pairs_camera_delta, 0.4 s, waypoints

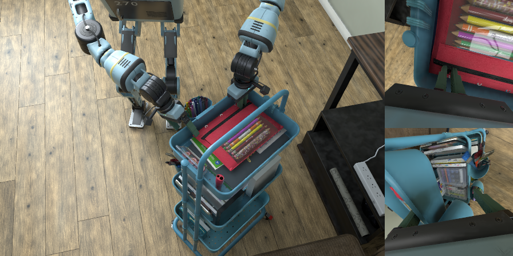R -25 6 1380, 51 65 56, -61 -19 77, 110. L 183 -92 1399, 7 54 84, -74 60 -32, 11. Camera 1903, 1 -57 -82

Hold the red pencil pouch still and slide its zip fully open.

R: position x=+0 y=+2 z=+4 rotation rx=+0.4 ry=-0.4 rz=+0.3 | L: position x=-100 y=+82 z=-47 rotation rx=-3.4 ry=-4.5 rz=+3.1 grip=-4
